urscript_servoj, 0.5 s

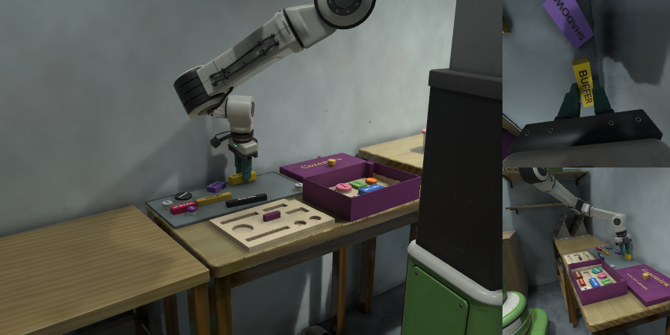R joints -57 60 102 81 -59 -63 45, 834 41 39, 21 -8 -98, 96 23 19, 26. Torso joints 483. Base. Camera -523 523 535, 89 -33 -31, -36 -93 -2
servoj([-0.9890, 1.0542, 1.7772, 1.4101, -1.0308, -1.0934, 0.7933])
rq_move(185)
set_torso([0.483])
set_base([0.000, 0.000, 0.0000])

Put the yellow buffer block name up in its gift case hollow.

servoj([-1.0460, 1.1019, 1.8145, 1.7290, -0.9736, -1.2311, 0.5497])
rq_move(193)
